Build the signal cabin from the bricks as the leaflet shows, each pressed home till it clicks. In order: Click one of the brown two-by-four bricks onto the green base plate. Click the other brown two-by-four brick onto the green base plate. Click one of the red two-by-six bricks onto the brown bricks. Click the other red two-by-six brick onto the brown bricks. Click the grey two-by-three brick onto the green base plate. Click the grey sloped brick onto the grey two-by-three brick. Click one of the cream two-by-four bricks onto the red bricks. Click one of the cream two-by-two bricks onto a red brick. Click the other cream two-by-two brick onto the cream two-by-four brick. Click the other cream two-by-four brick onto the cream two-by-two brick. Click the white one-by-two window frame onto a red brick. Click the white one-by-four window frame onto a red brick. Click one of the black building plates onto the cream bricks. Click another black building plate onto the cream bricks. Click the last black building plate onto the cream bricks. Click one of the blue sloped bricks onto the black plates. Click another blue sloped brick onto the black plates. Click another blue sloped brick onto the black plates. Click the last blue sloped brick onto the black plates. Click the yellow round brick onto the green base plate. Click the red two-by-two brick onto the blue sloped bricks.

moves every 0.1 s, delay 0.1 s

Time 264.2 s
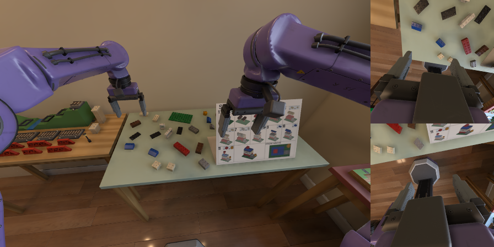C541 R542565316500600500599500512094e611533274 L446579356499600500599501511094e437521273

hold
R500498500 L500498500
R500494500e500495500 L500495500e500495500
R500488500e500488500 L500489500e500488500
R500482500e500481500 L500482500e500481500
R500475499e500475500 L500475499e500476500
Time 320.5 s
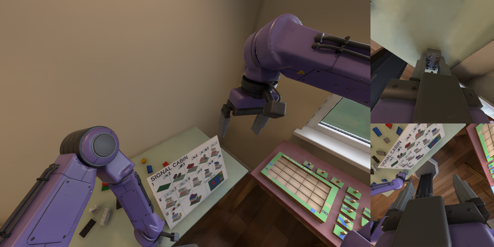C541 R542565316500600500599500512094e611533273 L472690272500600500536500593031e447559297

hold
L499498500
L495491500
L487482500
L470474502500499500500
L452469505500497500500
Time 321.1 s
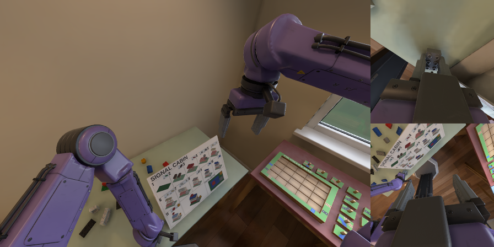C541 R542565316500600500599500512094e611533273 L471688272500600500536500593030e446557297

L437466511500492500500
L429465518500487500500
L427466529500483500500
L429469540500480500500
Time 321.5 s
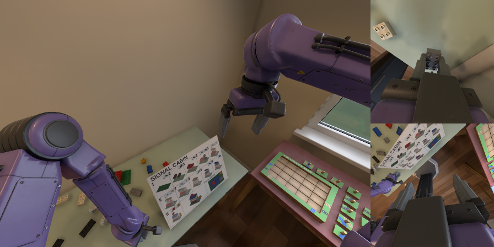C541 R542565316500600500599500512094e611533273 L454678275500600500530500595030e431544291

L435475553500478500500
L441480566500477501500
L448488576500477501500e558503508
L454495583501478501500e551521518
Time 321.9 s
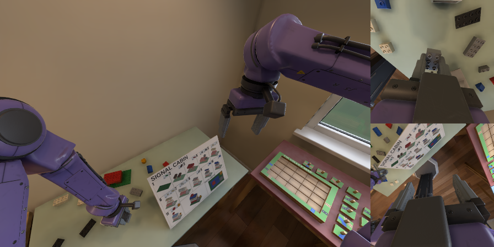C541 R542565316500600500599500512094e612533274 L433670289501600499507501600030e433531283

L461504585501479500500
L465511584501481500500
L471516580501485500500
L477519573500489500500
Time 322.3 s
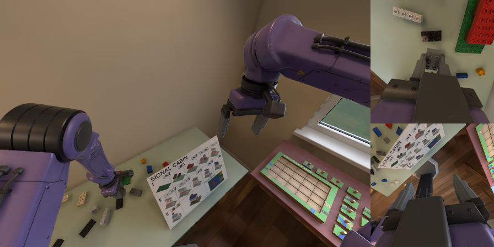C541 R542566316500600500599500512094e611533273 L419670315500600500484500599030e446540289

L483518559
L488516545
L493511527
L496506514
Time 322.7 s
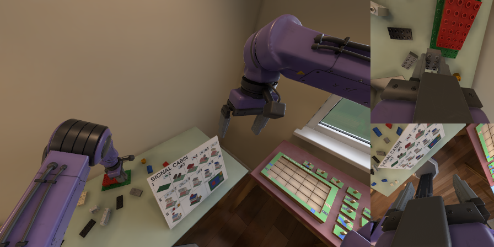C541 R542566316500600500599500512094e611533273 L413675335500600499474501597030e446554296

hold
L499501501
hold
hold
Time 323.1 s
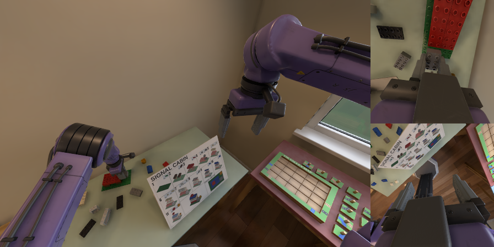C541 R542566316500600500599500512094e611533274 L412677339500600500474500597030e445557297

L501507500
L501514500500499500500
L501521500
L501524501
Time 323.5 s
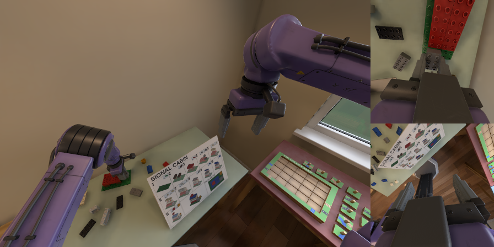C541 R542566316500600500599500512094e611533274 L412679339500600499474501597030e445558297

L500524500
L500520500
L499513500
L499508500
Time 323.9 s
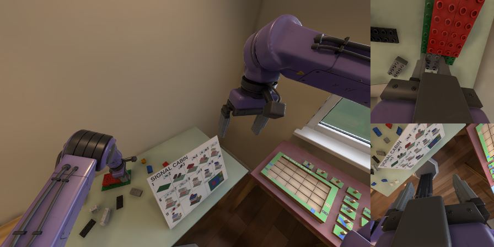C541 R542566316500600500599500512094e611533273 L412686339500600499473501596030e443564298

L499505500
L499504499
hold
hold
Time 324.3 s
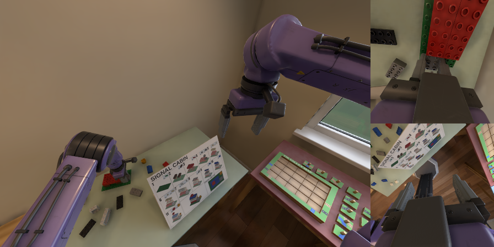C541 R542566316500600500599500512094e611533274 L412688339500600500473500596030e443566299

hold
L499501499
L499501499500500500500
L499502499
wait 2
L500506500
L500509500
L500513500e501513502
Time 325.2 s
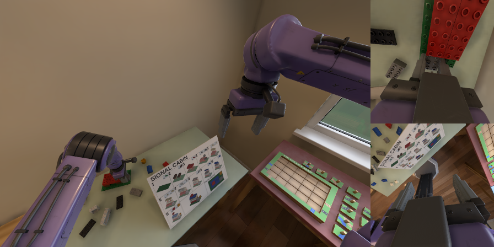C541 R542566316500600500599500512094e611533274 L412688339500600500473500596030e442566299

L500516500
L500516500
L500514500
L500510500
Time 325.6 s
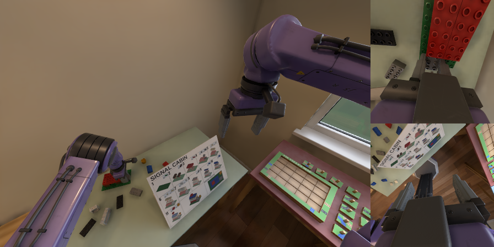C541 R542566316499600500599501512094e611533275 L411689340500600500473500596030e442568300

L500506500
L500504500
L500503500
hold
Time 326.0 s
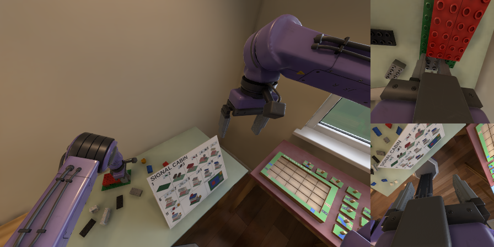C541 R542566316500600500599500512094e611533274 L411689339500600500473500596030e443567299

hold
hold
hold
L500501501
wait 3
L500500500
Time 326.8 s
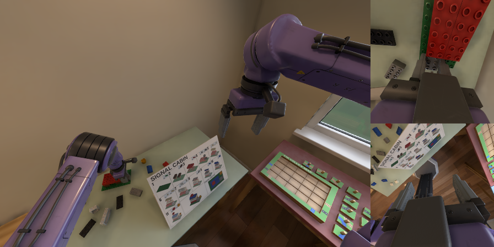C541 R542566316500600500599500512094e611533274 L412689339500600500473500596030e443567299

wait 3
L500500500500500500519
hold
hold
L500495500
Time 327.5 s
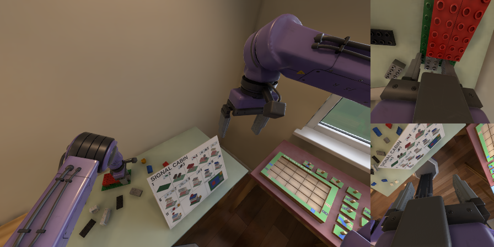C541 R542566316500600500599500512094e611533273 L412689339500600500473500596049e443567299

L500487499
L508477499
L519469499500498500500
L538470501500496500500e522470491
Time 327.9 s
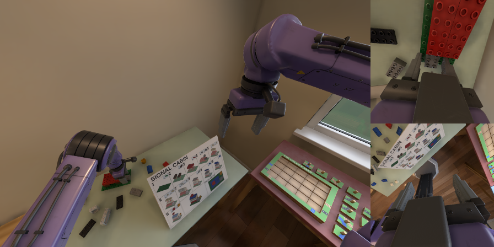C541 R542566316500600500599500512094e611533273 L412686339500600500473500596049e444564298

L555477501500493500500e525473490
L569490501499492500500e525481491
L575502501499491500500e525491493
L573509502500491500500e523500496
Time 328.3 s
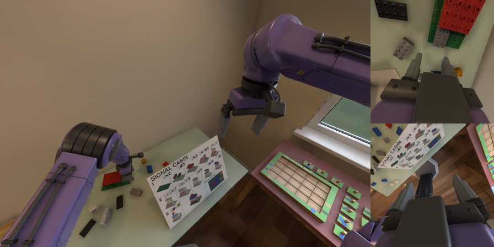C541 R542565316500600500599500512094e611533274 L426678339500600500468500595049e451555296

L567512503500492499500e521505497
L556511503500494499500e517507498
L544509502e512507499
L530506501e507505500
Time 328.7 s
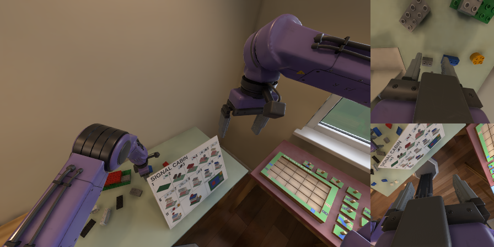C541 R542566316500600500599500512094e611533273 L448681340500600500460500592049e458556295

L517504500500499500500e503501499
Le501501500
hold
hold
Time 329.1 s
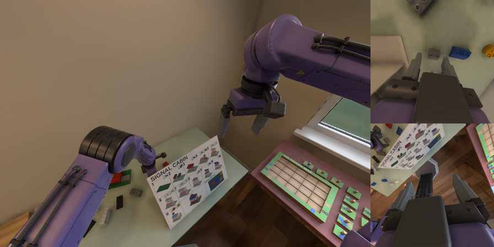C541 R542566316500600500599500512094e611533274 L455682340500600500458500591049e460557294

hold
L500509503500501500500
L500518505e492516506
L499523505e487520508
L499523503e486518507
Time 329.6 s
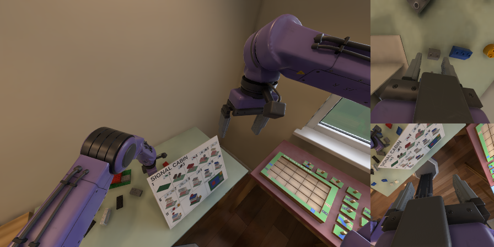C541 R542566316500600500599500512094e611533274 L455684341500600500459500591049e459559295

L499516502
hold
hold
hold
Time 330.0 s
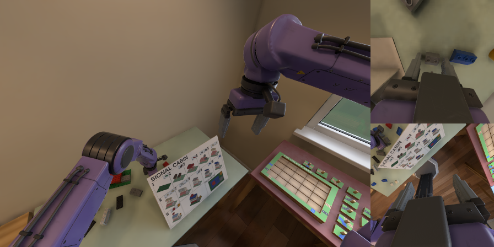C541 R542566316500600500599500512094e612533273 L455690342500600500459500591049e456564297

hold
hold
L500500499500500500460
L500500499500500500460
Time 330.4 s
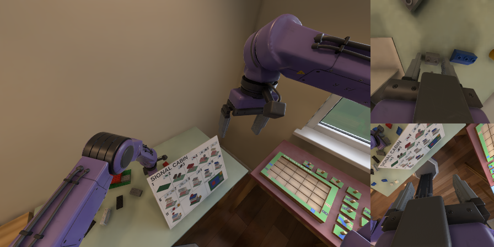C541 R542566316500600500599500512094e611533273 L455690342500600500459500591049e456564297

L500500499500500500469
L500500500
L500498500
L498491500
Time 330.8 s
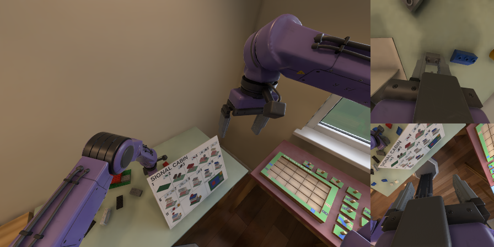C541 R542566316500600500599500512094e611533274 L455690342500600500459500591030e456564297

L495481500e490482498
L483472499500502500500
L470466498500504499500
L452467497500506499500
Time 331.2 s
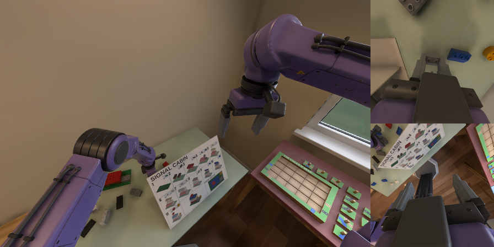C541 R542566316500600500599500512094e611533273 L452685342500600500460500591030e454560297

L439471496500508500500
L429482496500509500500
L425492496500510500500
L428499495500508500500
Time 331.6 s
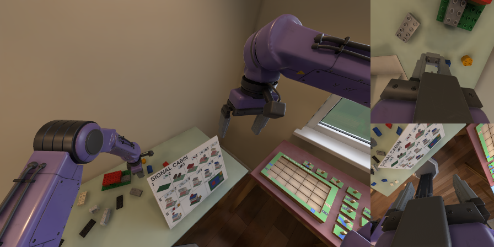C541 R542566316500600500599500512094e611533274 L437677341500600500466500594030e442551295

L435502494500506500500
L447502494
L460502495
L475501496
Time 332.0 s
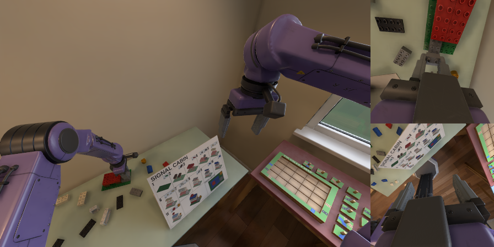C541 R542566316500600500599500512094e612533273 L415677339501600500473500596030e427552294

hold
hold
hold
L500500500
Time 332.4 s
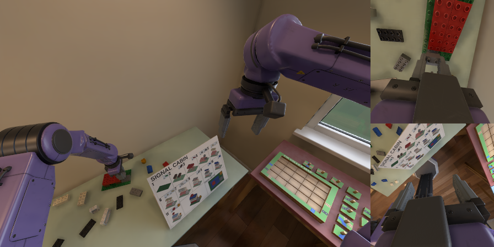C541 R542566316500600500599500512094e611533273 L410677338500600500474500596030e423553293

hold
L500501500
L500506500
L500512501
L500515501
L499515501
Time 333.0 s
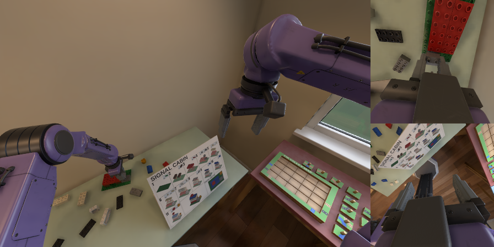C541 R542566316500600500599500512094e611533274 L410679338500600500474500596030e423554294

L499511500
L498507499
L499504500
L499504500
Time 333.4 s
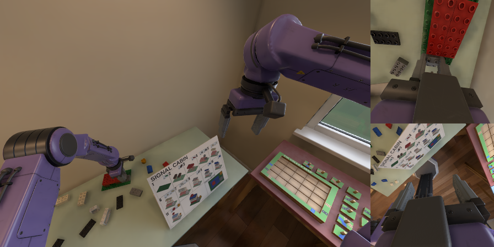C541 R542566316500600500599500512094e611533273 L410683338500600500474500596030e423557294

L500503500
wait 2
L500505500
L500508500
L500512500
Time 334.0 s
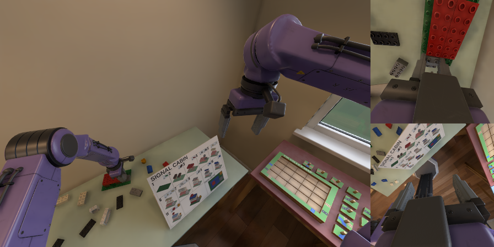C541 R542566316500600500599500512094e611533274 L409683339500600500474500596030e423558295

L500516500
hold
hold
L500509500
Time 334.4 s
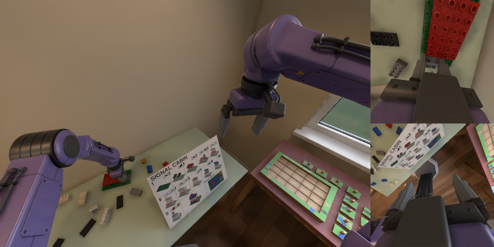C541 R542566316500600500599500512094e611533274 L409684339500600500474500596030e422560296

L500505500
L500503500
L500502500
hold
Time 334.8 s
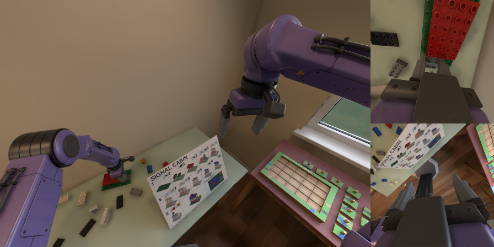C541 R542566316500600500599500512094e611533274 L409684339500600501474499596030e423559295

hold
hold
L500500500500500500500
hold
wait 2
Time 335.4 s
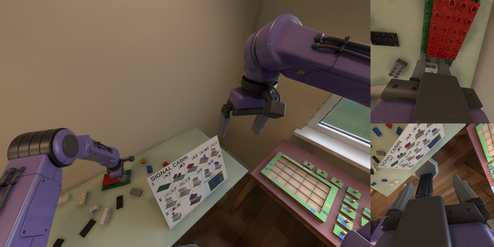C541 R542566316500600500599500512094e611533274 L409684338500600500474500596030e423559295

L500500500500500500510
L500500500500500500506
hold
L499492500
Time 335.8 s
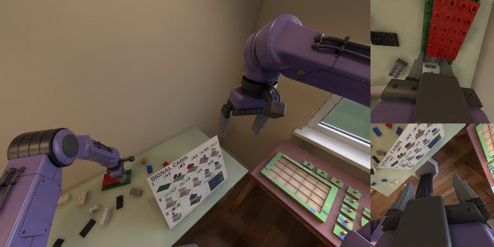C541 R542566316500600500599500512094e611533274 L409684338500600500474500596037e423559295

L497482499
L482473493500506500500
L464469486499513500500
L444470476499524500500
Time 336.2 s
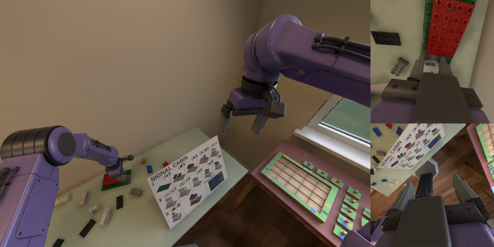C541 R542566316500600500599500512094e611533273 L409681338500600500474500596036e423555294

L431473468500533500500
L425480461500540500500
L423488456500544500500
L424498456500547500500
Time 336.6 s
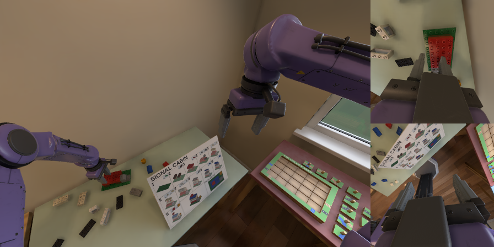C541 R542566316500600500599500512094e611533273 L389671330500600500505500600036e408548285

L423507458499548500500
L421516465500548500500e443531456
L418522470500546501500e449542459
L420525476500542501500e458550466
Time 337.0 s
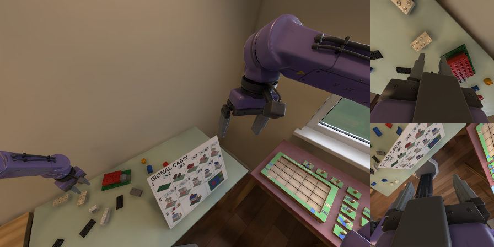C541 R542566316500600500599501512094e611533274 L365672317501600500553499585036e390551271

L424526480500537501500e470553475
L436522485500528501500e480549483
R501500500 L450518489500519501500
L467511493
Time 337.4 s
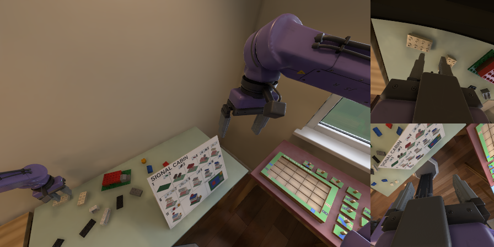C541 R542565316500600500599500512094e612533274 L342679311501600500583499556036e379567262

L483506497500505501500
L493502499
hold
hold
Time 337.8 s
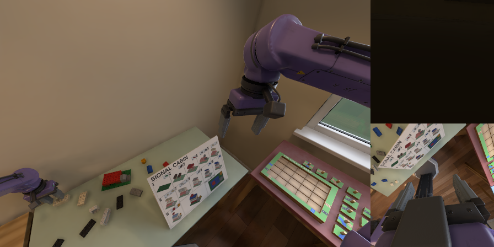C541 R542566316500600500599500512094e612533273 L334682309500600500588500548036e377574261

hold
L500500500500500500535
hold
hold
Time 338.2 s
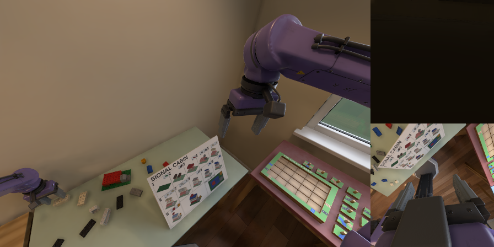C541 R542566316500600500599500512094e611533274 L334682309500600500588500548066e377574261

hold
L501504500
L502512501
L502520502
L502522502
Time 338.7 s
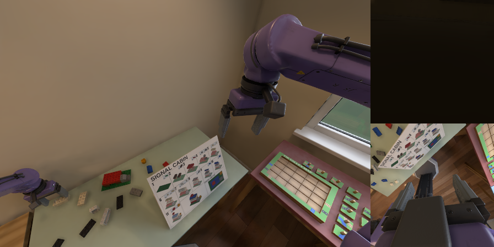C541 R542566316500600500599500512094e611533274 L334683309500600500588500548071e377575261

L501520502
hold
hold
L500502500
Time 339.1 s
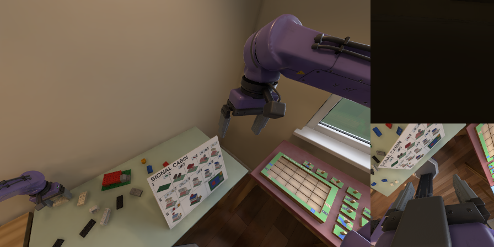C541 R542566316500600500599500512094e612533273 L334690309500600500588500548071e379580263

hold
hold
hold
L500500500500501500460
L500500499500501500460
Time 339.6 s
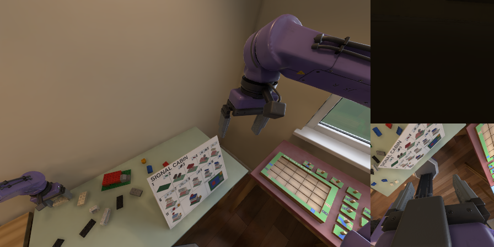C541 R542566316500600500599500512094e611533273 L334690309500600500588500548071e379581264

L500499499500500500490
L500499499500500500490
L501496500500500500490
L505489501
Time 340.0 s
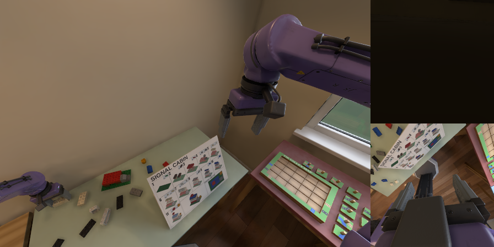C541 R542566316500600500599500512094e611533274 L334690309500600500588500548062e379581264

L515480504
L531473507
L547467511500502500500
L561462514500505500500
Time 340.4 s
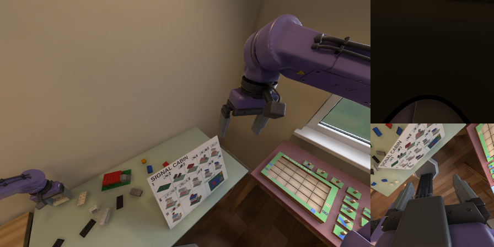C541 R542566316500600500599500512094e612533273 L338686310500600500588500547062e378574263

L569460519500508500500
L573462525499510500500e522452512
L572470533499511500500e526466520
L568485544499512499500
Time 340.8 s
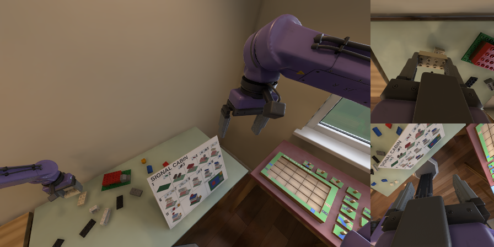C541 R542566316500600500599500512094e611533274 L357674316499600501591500541062e382557265

L563500551500512499500
L557512552500510499500
L549517547500507499500
L540517538
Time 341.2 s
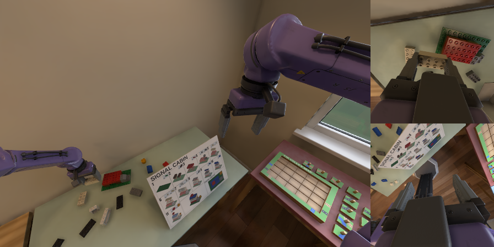C541 R542565316500600500599500512094e611533274 L377671330500600500595500530062e391555275

L529513527
L518508516501501500500
hold
hold
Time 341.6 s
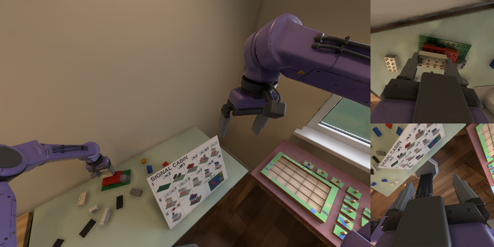C541 R542566316500600500599500512094e611533273 L388676340500600499596500527062e398560283

hold
hold
L499503499
L498505499500499500500
L498507499
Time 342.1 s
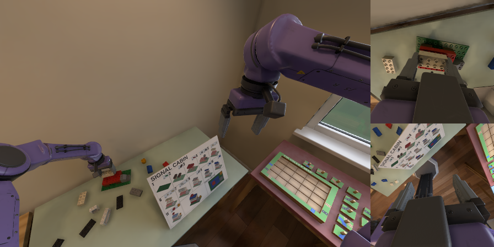C541 R542565316500600500599500512094e611533273 L388676341500600500596500526062e398561283

L499507500
hold
L500503500
hold
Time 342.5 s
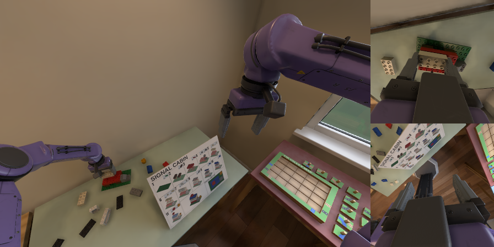C541 R542565316500600500599500512094e611533273 L388678341500600500596500527062e398562284

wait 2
L500505500
L500508500
L500513500
L500516500
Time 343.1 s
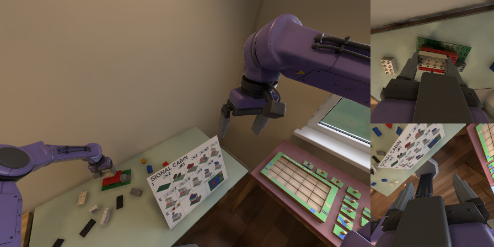C541 R542566316500600500599500512094e611533274 L388678341500600500596500527062e398563284

L500516500
hold
L500510499
L500506499
